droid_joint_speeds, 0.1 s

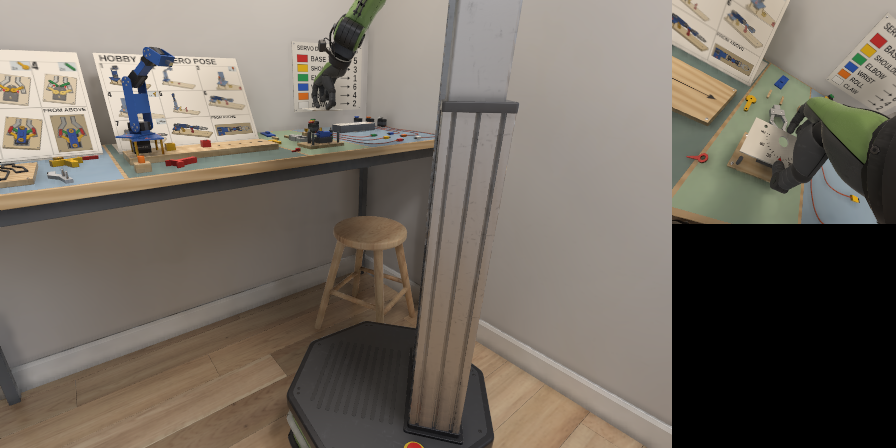R joints -64 96 139 -71 138, 277 -362 912, 3 7 -100, 70 -71 -3, 32, tips 16 15 112, 16 80 111, 6 45 63, -10 43 56. Torso joints 772. Base. Camera -39 744 990, 22 -90 -37, -97 -24 0

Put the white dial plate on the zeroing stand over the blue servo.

[-0.16, 0.17, -0.37, 0.70, 0.35, 0.82, 0.000, 0.000, 0.000, 0.000, 0.000, 0.000, 0.000, 0.000, 0.000, 0.000, 0.000, 0.000, -0.001, 0.000, 0.000, 0.00]
